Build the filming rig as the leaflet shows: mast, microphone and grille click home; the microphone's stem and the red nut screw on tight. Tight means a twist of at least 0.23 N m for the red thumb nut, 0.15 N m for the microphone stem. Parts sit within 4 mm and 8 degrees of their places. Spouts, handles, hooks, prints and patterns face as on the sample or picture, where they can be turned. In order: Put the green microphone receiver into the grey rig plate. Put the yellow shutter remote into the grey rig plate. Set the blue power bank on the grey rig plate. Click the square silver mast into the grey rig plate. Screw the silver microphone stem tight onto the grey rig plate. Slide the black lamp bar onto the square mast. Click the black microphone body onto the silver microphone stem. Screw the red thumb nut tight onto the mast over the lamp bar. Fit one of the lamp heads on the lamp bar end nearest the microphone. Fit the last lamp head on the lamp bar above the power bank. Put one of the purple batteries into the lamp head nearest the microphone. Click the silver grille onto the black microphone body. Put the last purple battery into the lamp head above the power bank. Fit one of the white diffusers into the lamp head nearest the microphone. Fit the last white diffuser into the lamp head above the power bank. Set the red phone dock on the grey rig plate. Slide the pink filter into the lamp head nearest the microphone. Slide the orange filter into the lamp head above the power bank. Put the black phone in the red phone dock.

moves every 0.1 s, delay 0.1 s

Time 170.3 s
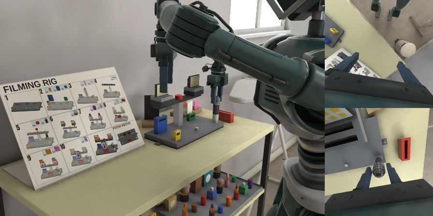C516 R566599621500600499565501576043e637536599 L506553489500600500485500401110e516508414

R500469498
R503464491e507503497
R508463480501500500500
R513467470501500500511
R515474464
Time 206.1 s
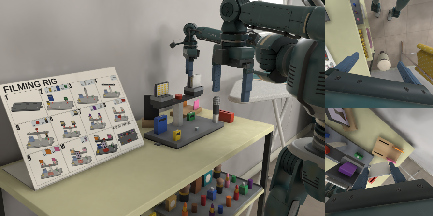C516 R536574657500600500479500598058e605533633 L547553466500600500545500411110e599509411

R485485484500480500500e491483498
R481491481500480500500e487490499
R480495480500480501500e488494499
R480496479500480501500e488499499
R480496479500481501500e484504500
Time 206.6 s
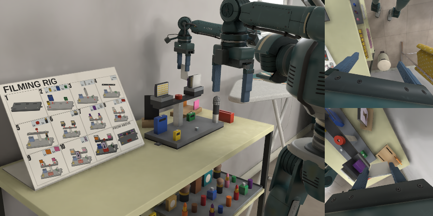C516 R527568647499600500445500584058e599528632 L547553466500600500546500411110e599509411

R480496480500481501500
R480496480500480501500
R481496479500480501500
R481496479500480501500
R481496480500480501500
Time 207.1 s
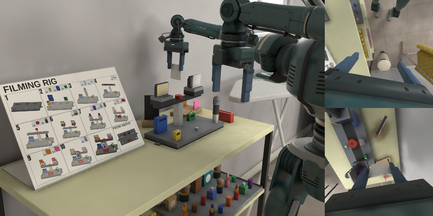C516 R517566636497600499419498559058e591530631 L547553466500600500545500411110e599509411

R481495480500480502500
R483494479500480502500
R486494477500480502500
R489494475500481502500
R493493474500481503500
